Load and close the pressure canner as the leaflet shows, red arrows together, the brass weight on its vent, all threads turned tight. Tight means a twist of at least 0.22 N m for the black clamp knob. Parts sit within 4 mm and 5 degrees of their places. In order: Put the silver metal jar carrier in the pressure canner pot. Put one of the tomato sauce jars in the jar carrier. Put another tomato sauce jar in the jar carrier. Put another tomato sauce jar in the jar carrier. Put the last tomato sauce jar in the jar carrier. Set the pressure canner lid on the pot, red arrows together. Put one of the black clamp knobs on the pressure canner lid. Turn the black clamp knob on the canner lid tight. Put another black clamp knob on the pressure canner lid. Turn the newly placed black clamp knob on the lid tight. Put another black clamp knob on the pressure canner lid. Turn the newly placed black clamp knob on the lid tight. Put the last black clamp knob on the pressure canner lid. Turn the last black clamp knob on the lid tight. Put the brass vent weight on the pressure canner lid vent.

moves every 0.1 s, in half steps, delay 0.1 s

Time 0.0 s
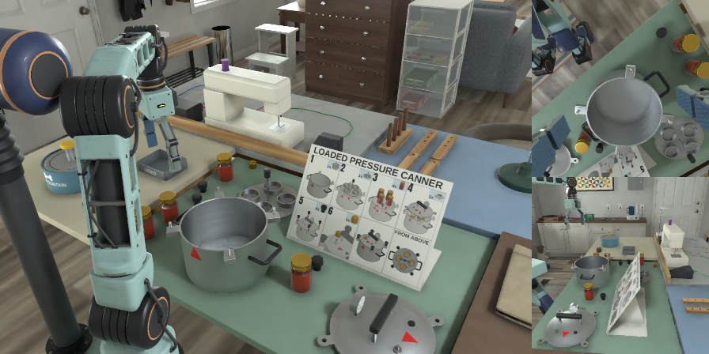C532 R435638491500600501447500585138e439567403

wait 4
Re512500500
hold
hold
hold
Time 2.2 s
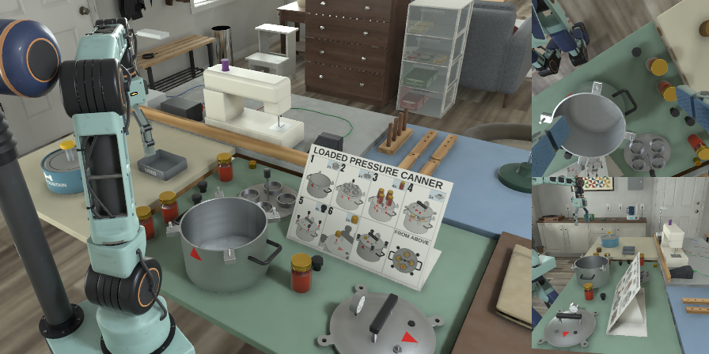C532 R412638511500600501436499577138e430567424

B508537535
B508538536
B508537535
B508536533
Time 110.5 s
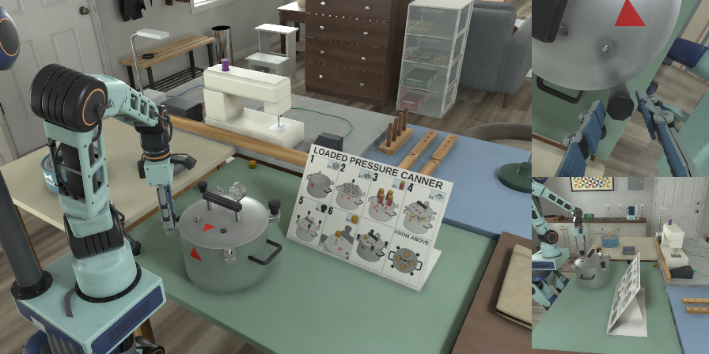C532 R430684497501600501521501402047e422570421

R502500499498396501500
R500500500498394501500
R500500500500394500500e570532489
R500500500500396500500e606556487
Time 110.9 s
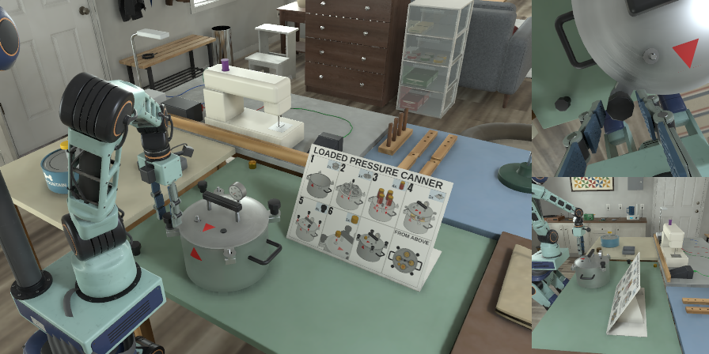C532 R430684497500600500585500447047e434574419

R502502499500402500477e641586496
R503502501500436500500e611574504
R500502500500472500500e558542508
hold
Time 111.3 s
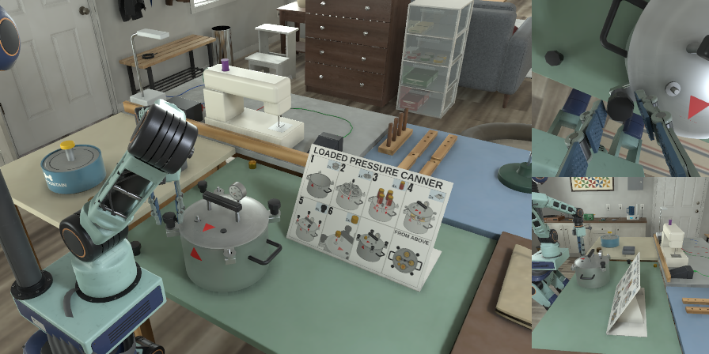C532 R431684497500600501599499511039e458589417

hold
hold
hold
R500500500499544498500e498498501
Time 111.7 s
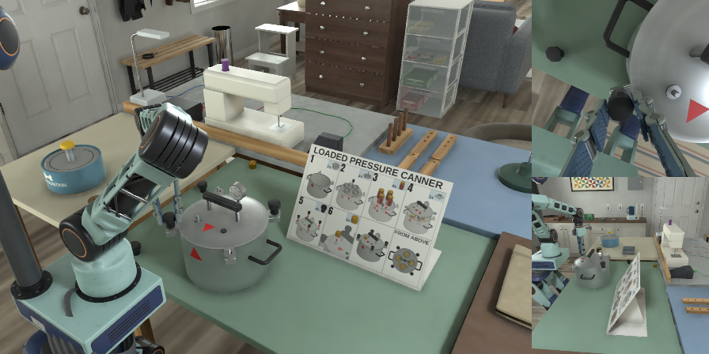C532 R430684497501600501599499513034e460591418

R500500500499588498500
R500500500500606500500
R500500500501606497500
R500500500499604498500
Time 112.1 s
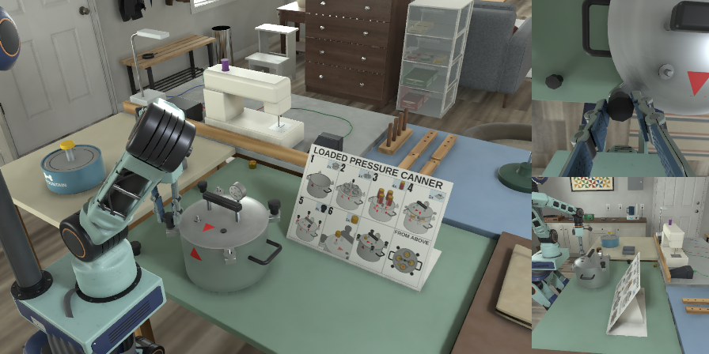C532 R430684497500600501593500463034e453586417

R500498500499606498500
R500498500499606498500
R500498500499606498500
R498498501499602498500
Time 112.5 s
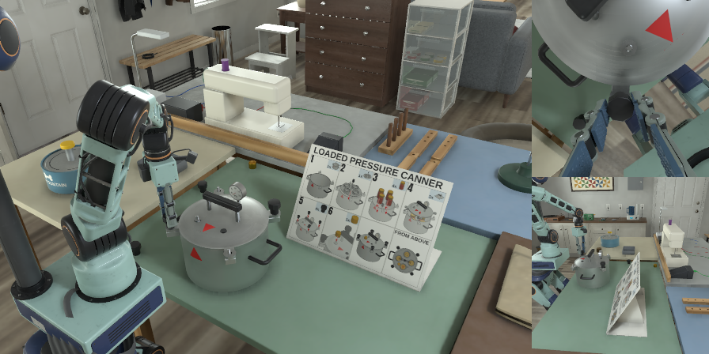C532 R430685497500600501538501408034e436576418

R498498501499604498500
R498498501499606498500e451482512
R498498501499606498500
R498498501500602500500
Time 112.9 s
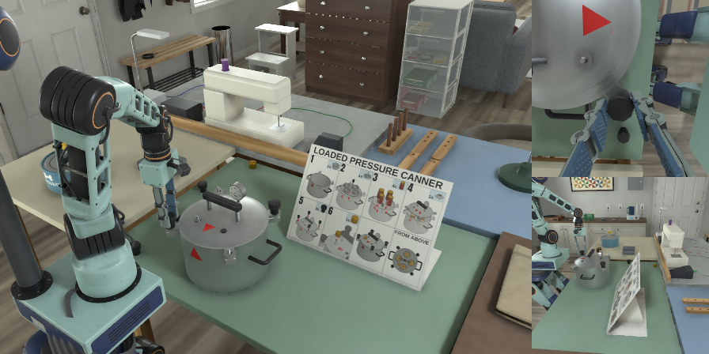C532 R430685497501600501461501408034e423571421

R498498501500604500500
R498498501500606500500
R498498501500606500500
R498498501500606500500e479494508
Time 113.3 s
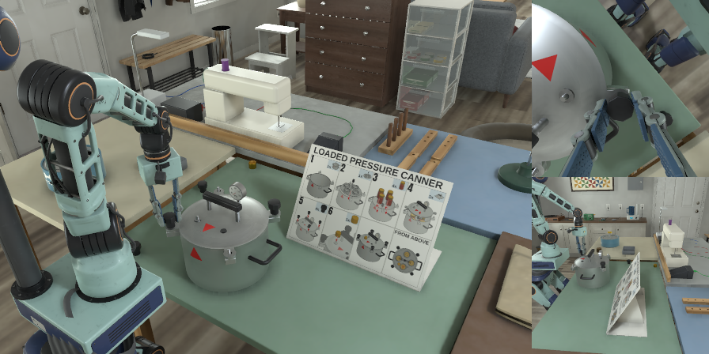C532 R431685497501600500408501461034e415568424

R498498501500606500500
R498498501500602500500
R498498501500604500500
R497498502500606500500
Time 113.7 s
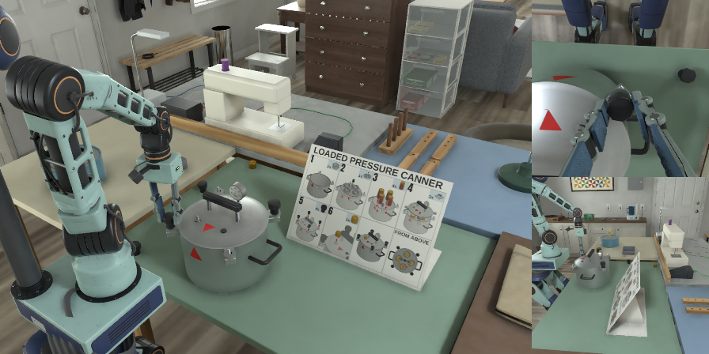C532 R431685497501600500408500538034e409567426

R497498502500606500500
R497498502500604500500
R497498502500604500500
R497498502500604500500e489500502
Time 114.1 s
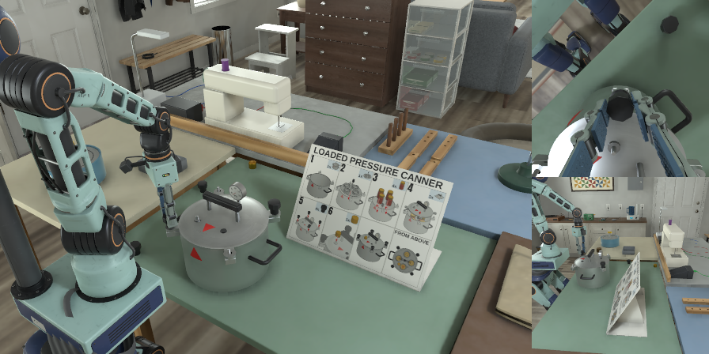C532 R431685497501600500462500593034e405566428

R497498502500604500500
R497498502500606500500
R497498502500604500500
R497498502500604500500
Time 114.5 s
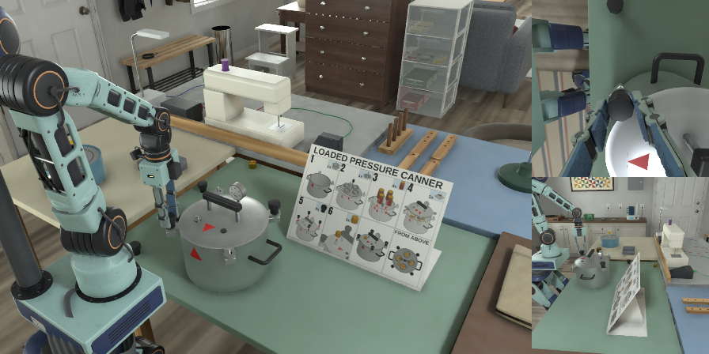C532 R431685497501600500539499592034e402566429

R497498502500604500500
R497498502500604500500
R497498502500606500500
R497498502500606500500e492500502
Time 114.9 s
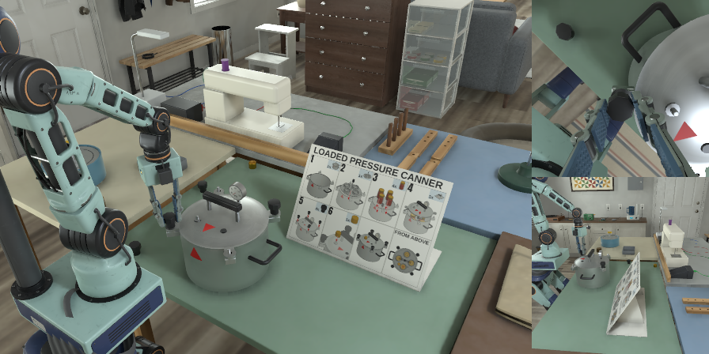C532 R431685497501600500593499538034e398566431

R497498502500598500513
R498498504500564500500
R498498501500520500500
R502498499500464500500
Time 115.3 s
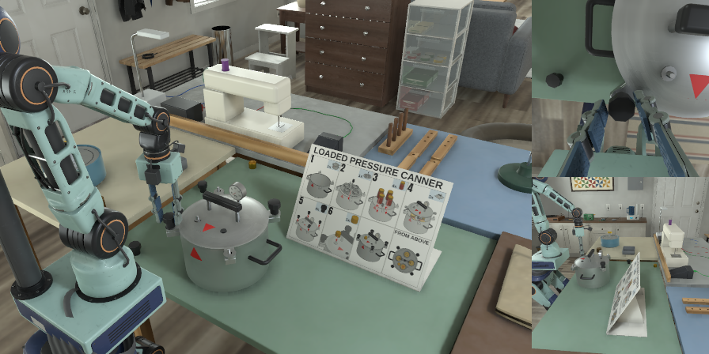C532 R430685497501600500596499473045e397566432

R502500499500418500500
R500500500500398500500
R500500500500394500500
R500500500500394500500
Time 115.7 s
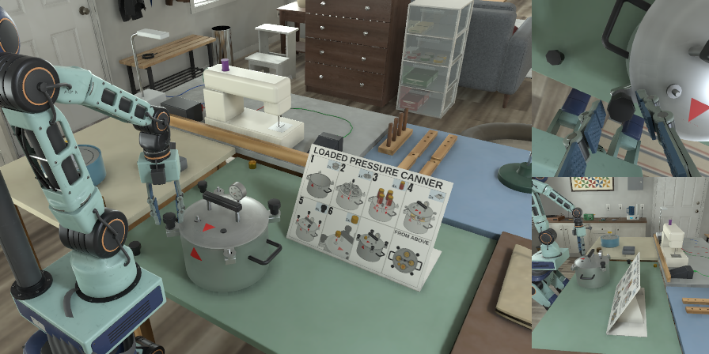C532 R430685497501600500598499520047e398566431

R500500500500396500500
R500500500500394500500
R500500500500394500500e520500491
R500500500500396500500
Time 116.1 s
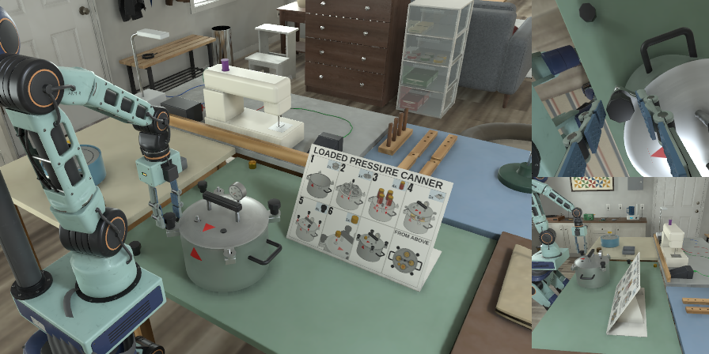C532 R430685497501600500554499584047e400566430

R500500500500396500500
R500500500500394500500
R500500500500396500500
R500500500498394501500
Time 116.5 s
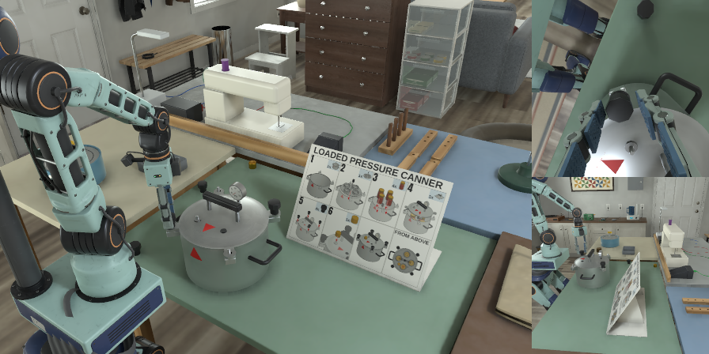C532 R430685497501600501480499598047e404567428

R499500498498396501500e524502493
R500500500500394500500
R499500498500396500500
R500500500500396500500
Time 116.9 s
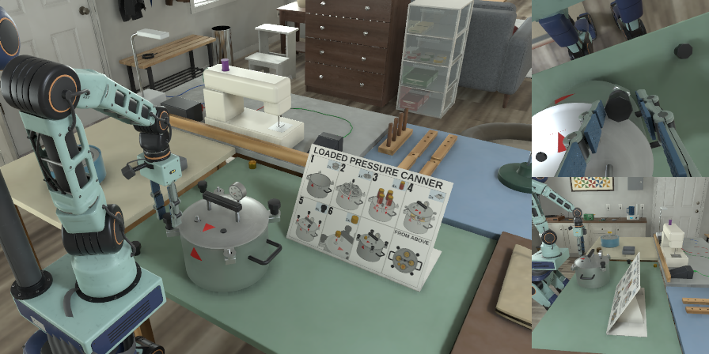C532 R430685497501600500416500554047e409567426

R500500500500394500500
R500500500500394500500
R499500498500394500500e532506488
R502500499500396500500
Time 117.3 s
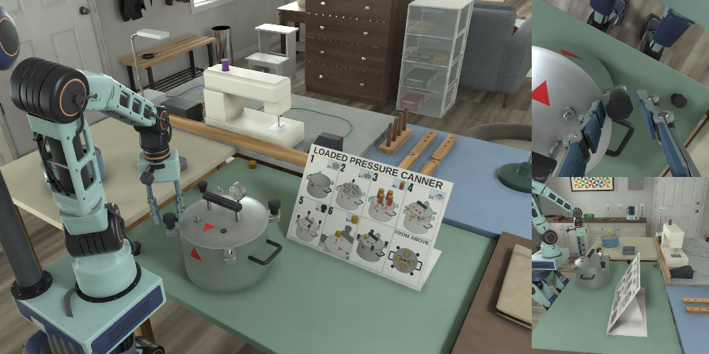C532 R430685497501600500402501478047e413568425

R502500499500394500500
R500500500500394500500e538512489
R500500500500394500500
R502500499500396500500
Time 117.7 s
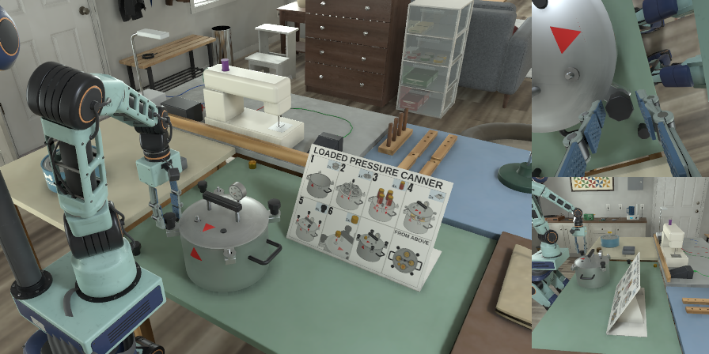C532 R430685497501600501447501415047e421570422

R500500500500396500500e551518489
R500500500500396500500
R502500499500396500500
R502500499499396498500e568530493
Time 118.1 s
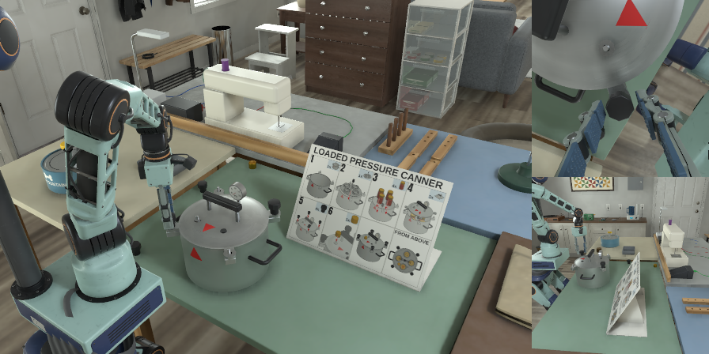C532 R430685497500600501523501403047e432574419

R500502500500394500500
R500502500498394501500
R502500499498396501500
R501500502500394500500
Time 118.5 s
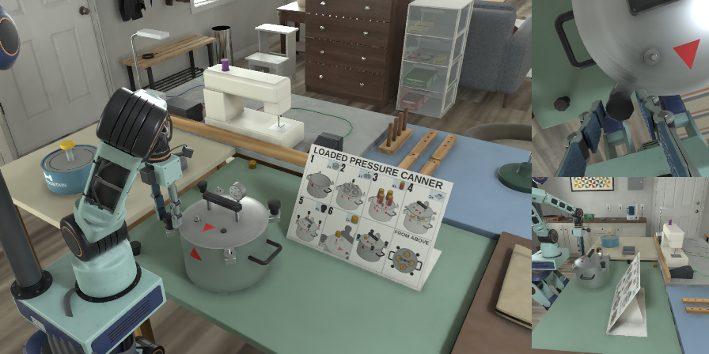C532 R430685497501600500585500447047e447581418

R500500500500402500477e573554506
R500500500500436500500e554546510
R500500500500472500500e534530506
hold
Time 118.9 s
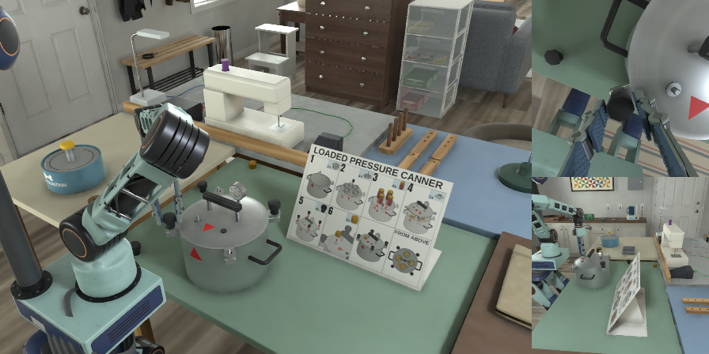C532 R430685497501600501599499511035e462592418

hold
R500500500500544500500
R500500500500590500500
R500500500500606500500
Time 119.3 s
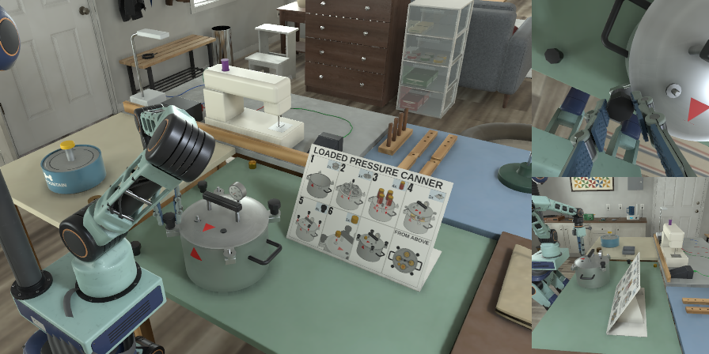C532 R430685497501600501600499502034e461591418

R500500500500608500500e425448498
R500500500499606498500
R500500500501606497500
R500500500501608497500e430466506
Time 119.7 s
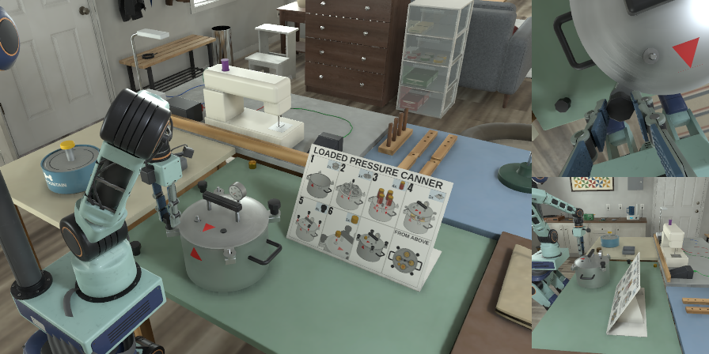C532 R430685497500600500571500430034e444579418

R500498500499606498500
R500498500500608500500
R500498500499608498500
R498498501499606498500
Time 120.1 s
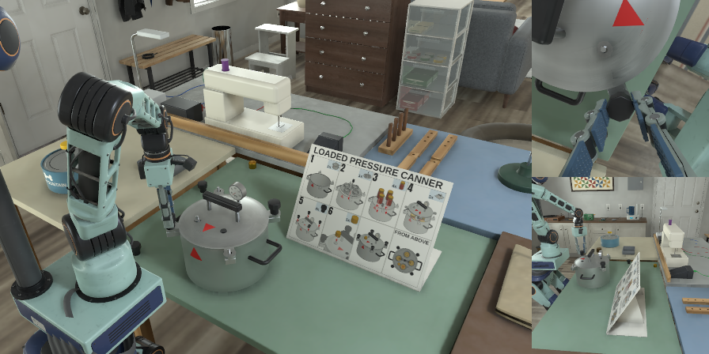C532 R430685497500600501499501400034e429573420

R498498501499606498500e458486511
R498498501500606500500
R498498501500606500500
R498498501500604500500
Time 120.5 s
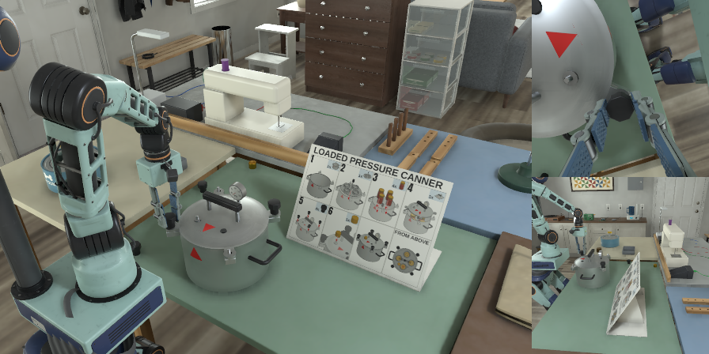C532 R430685497501600500427501432034e419569423

R498498501500606500500
R498498501500606500500
R498498501500606500500
R498498501500604500500e484496505
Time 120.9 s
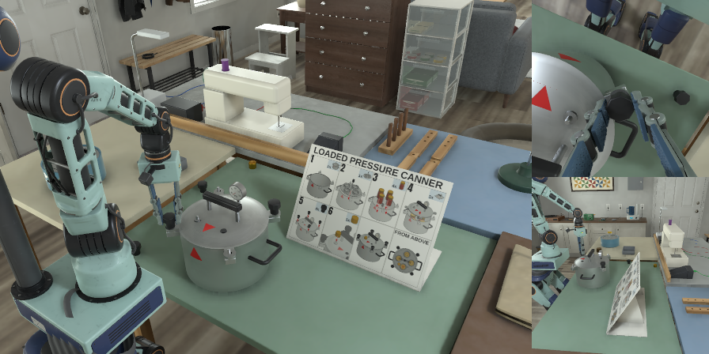C532 R431685497500600500400500505034e411568426

R498498501499606498500
R497498502499608498500
R497498502499606498500
R497498502499608498500
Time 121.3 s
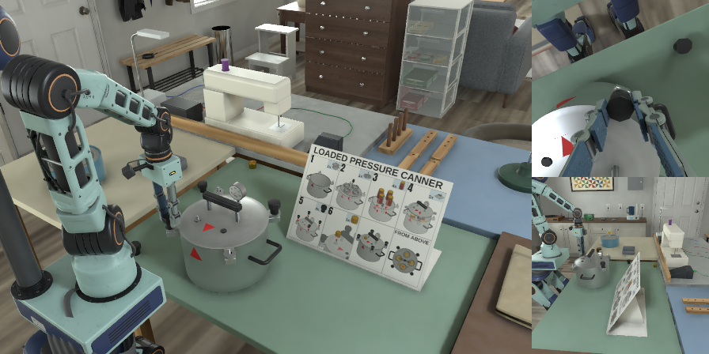C532 R431685497500600500433500574034e407567427

R497498502499606498500
R497498502500606500500
R497498502500606500500
R497498502500606500500e491498505
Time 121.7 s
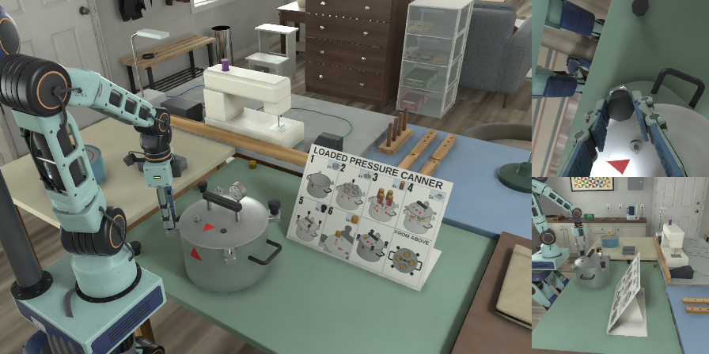C532 R431685497501600501508499600034e403566429

R497498502500608500500
R497498502500606500500
R498498504500604500500
R498498504500606500500
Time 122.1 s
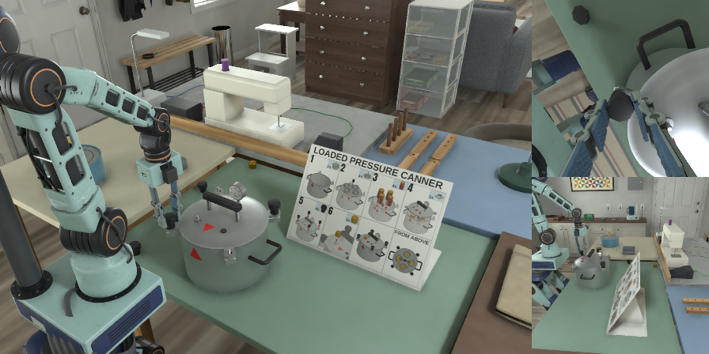C532 R431685497501600500577499564034e400566430

R498498504500604500500
R498498504500584500500
R498498504502562499500
R498498504502542499500
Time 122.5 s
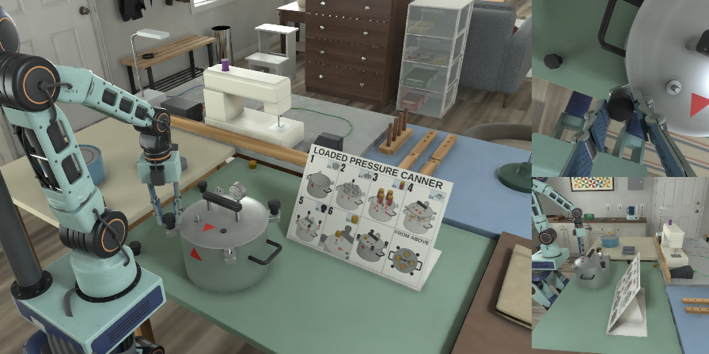C532 R431686497501600500600499497034e398566432

R498498504502528499500
hold
R498498501500506500500
hold
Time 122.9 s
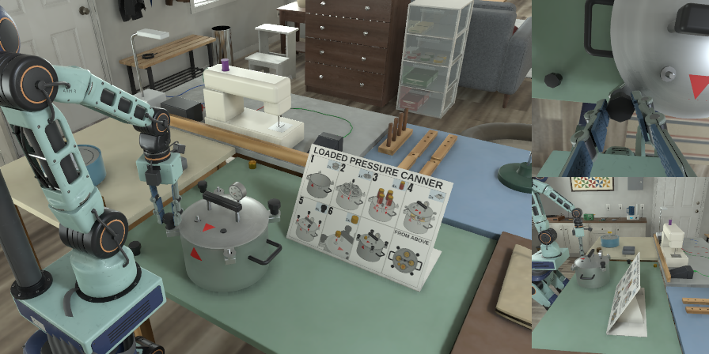C532 R431686497501600500597499476034e397566432

hold
R500500500500500500500
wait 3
R500500500500500500513
hold
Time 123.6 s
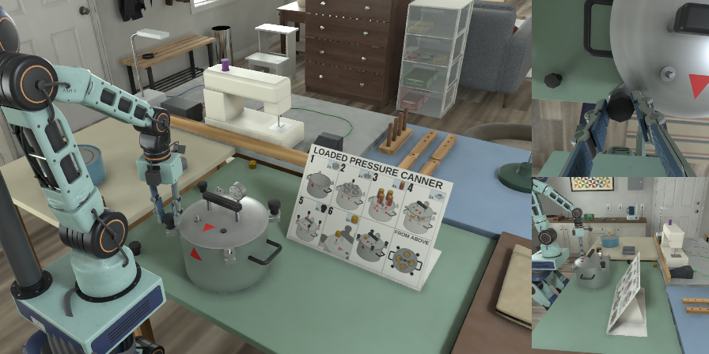C532 R431686497501600500597499475034e397566433

hold
hold
hold
hold
R498482501501502502500
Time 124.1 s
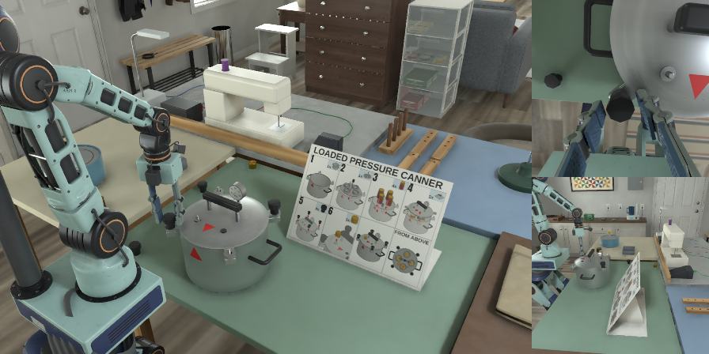C532 R431686497501600500597499475047e397566432

R500464504501500502511
R504450519500482500500
R508444542500462500500
R511446566500442500500
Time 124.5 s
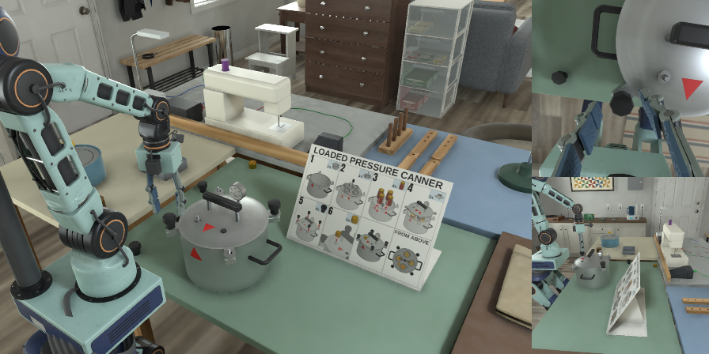C532 R431677500501600500599499484058e395566430

R514452584500428500500
R514468591500422500500
R510480593500420500500
R509490592500418500500
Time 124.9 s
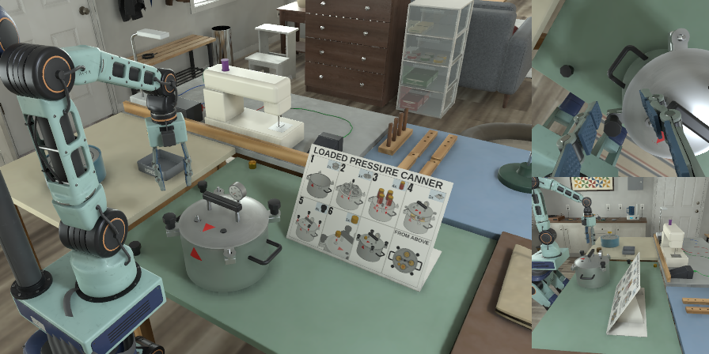C532 R434668518501600500593499537058e401565440

R506498587500420500500
R505506585502420499500
R504512583503418501500
R505518580503420501500
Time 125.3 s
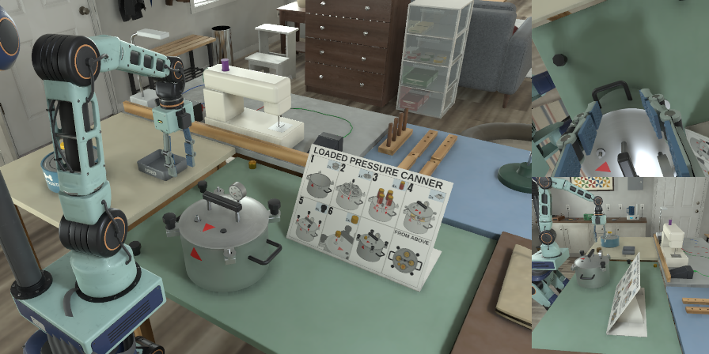C532 R435668537501600499555500584058e408566458

R506522578502420499500
R503526577502418499500
R502530575501418502500
R501532573501420502500
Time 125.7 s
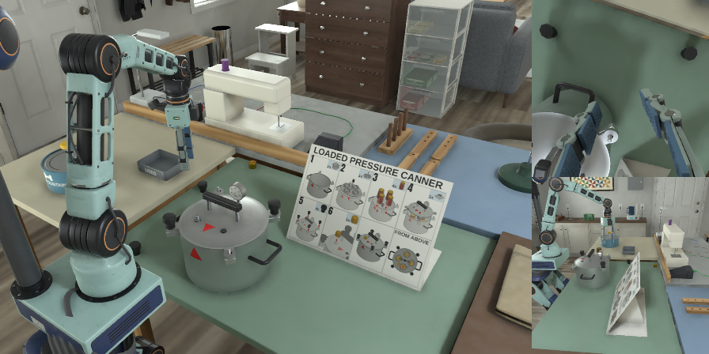C532 R436673554501600500497500600058e413570474

R501532573502420499500
R499534574502418499500
R501538573502420499500
R501542573503420501500
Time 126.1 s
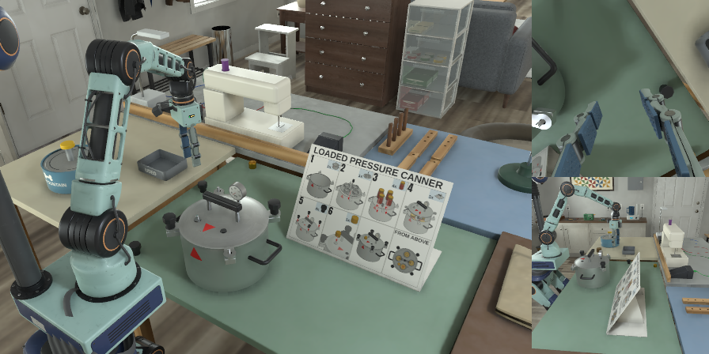C532 R436681570501600499440501580058e419577489

R501544573501418502500
R502550575500418500500
R501558573502420499500
R499566570503422501500
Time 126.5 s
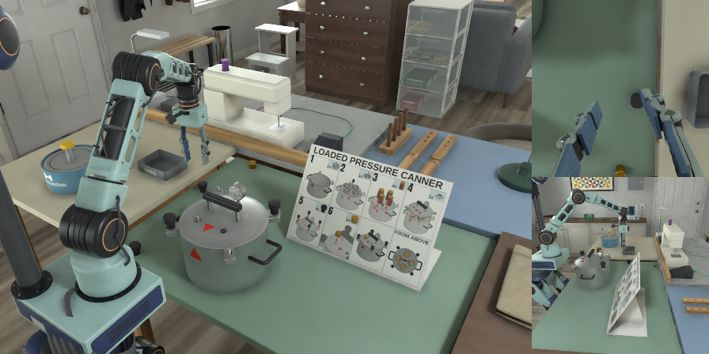C532 R437691586500600499405501532058e425589503

R501574562503424501500
R501574546502436499500
R502566527502450499500
R500550512502470499500
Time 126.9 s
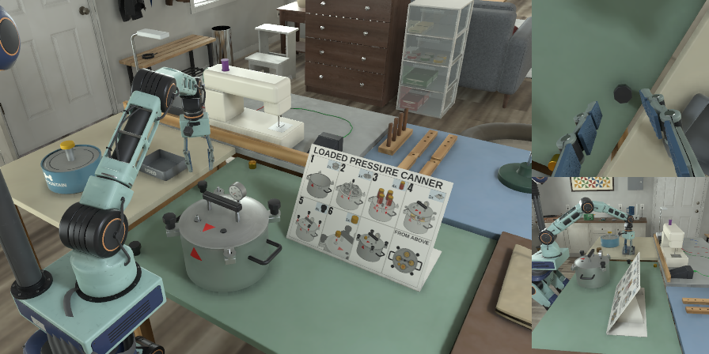C532 R437706598500600500402500481058e430604515

R499536503502488499500
R498520501
hold
R502498499500500500500
